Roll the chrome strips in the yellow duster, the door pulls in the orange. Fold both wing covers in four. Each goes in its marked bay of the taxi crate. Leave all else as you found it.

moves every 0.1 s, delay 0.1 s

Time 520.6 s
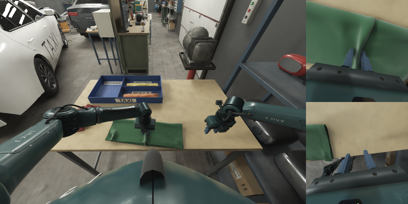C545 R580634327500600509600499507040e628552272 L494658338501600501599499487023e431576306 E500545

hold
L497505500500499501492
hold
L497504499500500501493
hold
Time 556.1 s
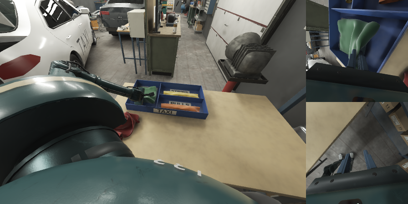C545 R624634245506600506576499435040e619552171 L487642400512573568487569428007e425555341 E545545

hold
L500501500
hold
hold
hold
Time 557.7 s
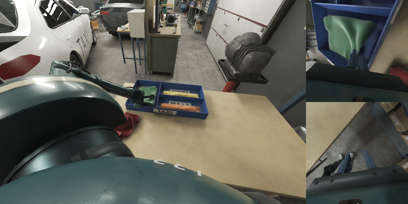C545 R624634245506600506576499435040e619552171 L486647394510582557486558420007e426555341 E545545

hold
hold
L500499501500500500510
L501499501500500500509
L501499502
L500498502500500500507
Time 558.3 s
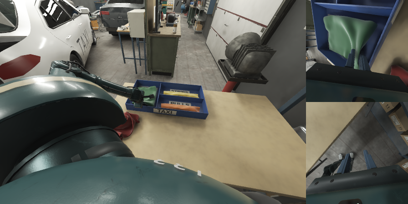C545 R624634245506600506576499435040e619552171 L486647395510582557486557419016e426555341 E545545

L500498502
L501498502500500500510
L501499503e502497502
L500498502500500500503
L500498502
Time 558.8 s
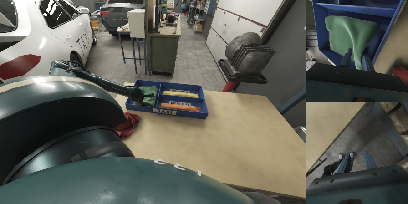C545 R624633245506600506576499435040e619552171 L486646396510582557486558419034e426554342 E545545

L500499501
hold
hold
hold
L500496497
L499492494
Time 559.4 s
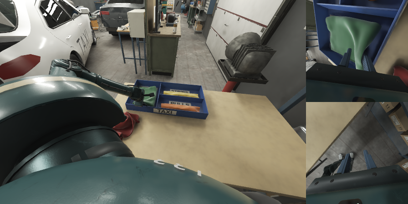C545 R624633245506600506576499435040e619552171 L486645396510582557486557419034e426554341 E545545

L498487491
L497483489
L498481489
L498481490499500500500
L499480492496500501500
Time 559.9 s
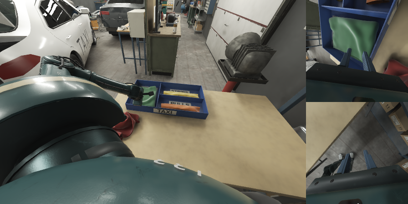C545 R624633245506600506576499435040e619552171 L485638392510582557486558420034e422550339 E545545

L499480493492500501500
L500480495490500501500
L499480496491500501500
L500483497493500501500
L500488498494500501500
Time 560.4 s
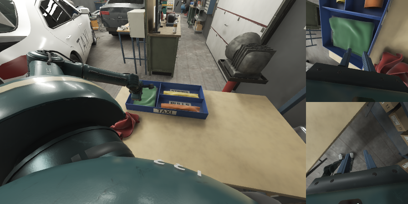C545 R624633245506600506576499435040e619552171 L485626388508589545485546412034e418545337 E545545

L500494499
hold
hold
hold
B500497504
B499493511
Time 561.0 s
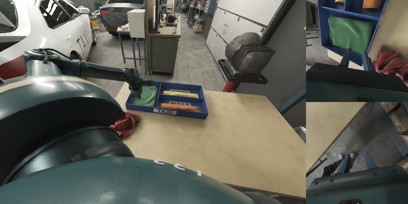C545 R624633245506600506576499435040e620552171 L485624388507591541484542411034e418544337 E545545

B498488519
B497483527
B496478534
B496474540
B496470545
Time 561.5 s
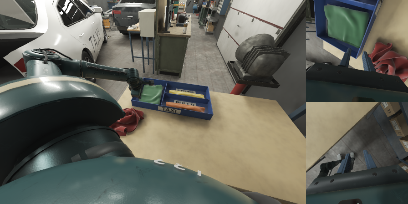C545 R624633245506600506576499435040e620552171 L485624388508591541484542411034e418544337 E545545

B495468550
B495466554
B495464557
B495462558
B495462558
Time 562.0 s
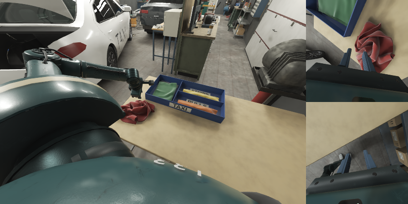C545 R624633245506600506576499435040e620552171 L485624388508591542484542411034e418544337 E545545

B495463557
B495464555
B495466552
B496469549
B496472545
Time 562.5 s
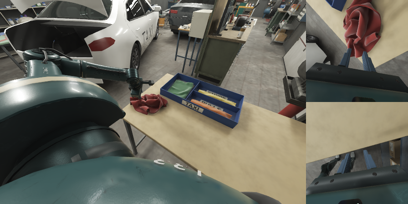C545 R624633245506600506576499435040e617552170 L485624388508591542484542411034e419544340 E545545

B496476538
B497480531
B498484524
B498489517
B499495509
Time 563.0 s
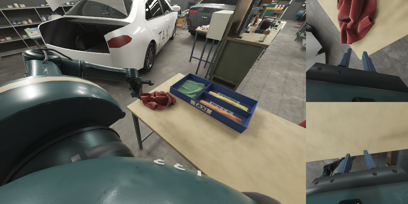C545 R624634245506600506576499435040e619552171 L485624388507591542484542411034e418544338 E545545

hold
hold
hold
hold
hold
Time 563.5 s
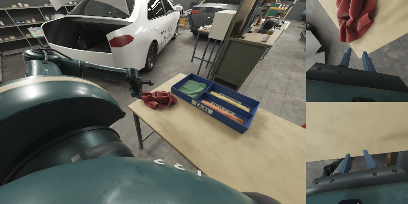C545 R624633245506600506576499435040e619552171 L485624388507591542484542411034e418544337 E545545

hold
E498500
E481500
E452500
E419500
E396500
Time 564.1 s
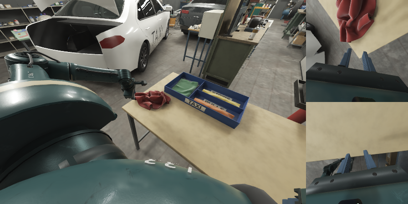C545 R622633258506600507582499443040e625552184 L468624385503591542494542410034e407544327 E539545

E392500
E407500
E439500
hold
hold
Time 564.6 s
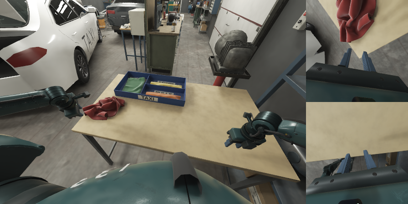C545 R596633311502600509599499489040e634552247 L400624351483591538537542417034e373544271 E511545

hold
hold
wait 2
L501502501500498499500
L503504502499495498500
L504506503498492496500
